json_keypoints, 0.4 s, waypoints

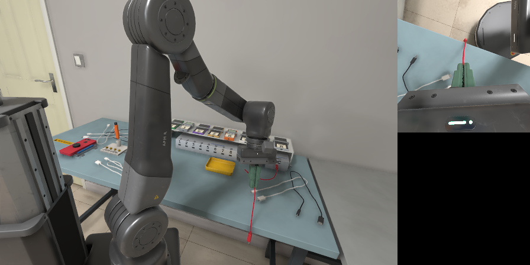R 405 108 123, -1 -22 -98, -100 5 0, 2. Base. Camera 144 -355 505, 15 91 -40, 99 -14 5
{"arm": {"points": [406.8, 134.2, 240.2, 416.3, 107.1, 123.1, 394.7, 108.2, 123.1]}, "base": [0.0, 0.0, 0.000]}

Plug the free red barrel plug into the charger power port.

{"arm": {"points": [422.2, 141.1, 297.0, 435.4, 120.4, 179.1, 415.6, 117.8, 179.0]}, "base": [0.0, 0.0, 0.001]}
